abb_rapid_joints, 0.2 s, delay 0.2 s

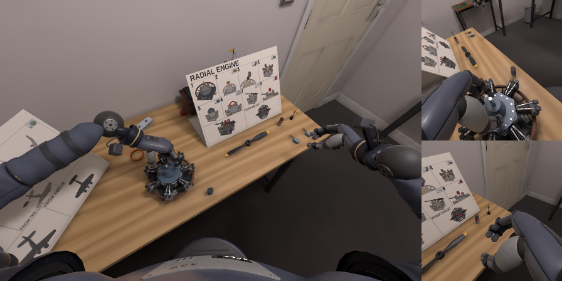R joints -26 56 19 134 40 -56 79, 449 -331 172, 35 51 -79, 82 -57 0, 29, tips 15 25 124, 24 69 125, 7 68 126, -10 40 66, -21 39 60. L joints 38 55 -54 110 97 -65 -25, 388 146 93, -35 -14 -93, -33 94 -1, 22, tips 15 -21 125, 15 -73 126, 7 -44 71, -10 -41 61, -22 -40 56. Torso joints 745. Base. Head 0 54. Camera 123 0 626, 58 0 -81, 0 -100 0
T_ROB_R: MoveAbsJ [-25.6,55.8,19.1,133.9,39.6,-56.5,79.1], vmax, fine, tool0;
T_ROB_R: g_MoveTo 28.7;
T_ROB_R: Set_thumb [15.3,24.9,124.2];
T_ROB_R: Set_index [23.9,68.7,125.3];
T_ROB_R: Set_middle [6.9,68.5,125.6];
T_ROB_R: Set_ring [-9.8,40.0,66.1];
T_ROB_R: Set_little [-21.5,39.2,59.6];
T_ROB_L: MoveAbsJ [38.4,55.0,-53.9,110.2,97.1,-64.9,-25.3], vmax, fine, tool0;
T_ROB_L: g_MoveTo 22.3;
T_ROB_L: Set_thumb [14.5,-20.9,124.5];
T_ROB_L: Set_index [15.0,-72.6,125.7];
T_ROB_L: Set_middle [6.6,-43.9,71.0];
T_ROB_L: Set_ring [-9.7,-41.1,61.2];
T_ROB_L: Set_little [-21.6,-39.5,56.3];
Set_torso [744.5];
Set_base [0.0,0.0,0.0];
Set_head [0.0,54.5];

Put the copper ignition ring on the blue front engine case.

T_ROB_R: MoveAbsJ [-25.6,55.8,19.0,133.8,39.6,-56.5,79.1], vmax, fine, tool0;
T_ROB_R: g_MoveTo 29.1;
T_ROB_R: Set_thumb [15.2,25.0,124.2];
T_ROB_R: Set_index [24.2,69.1,125.4];
T_ROB_R: Set_middle [6.9,67.7,125.6];
T_ROB_R: Set_ring [-9.9,40.1,65.7];
T_ROB_R: Set_little [-21.2,39.8,58.8];
T_ROB_L: MoveAbsJ [41.5,54.4,-52.5,108.1,99.4,-68.4,-25.2], vmax, fine, tool0;
T_ROB_L: Set_thumb [14.7,-21.4,124.5];
T_ROB_L: Set_index [14.9,-72.5,125.7];
T_ROB_L: Set_middle [6.5,-43.6,73.1];
T_ROB_L: Set_ring [-9.7,-41.0,63.9];
T_ROB_L: Set_little [-21.4,-39.6,58.0];
Set_base [-0.1,0.0,0.0];
Set_head [0.1,54.5];
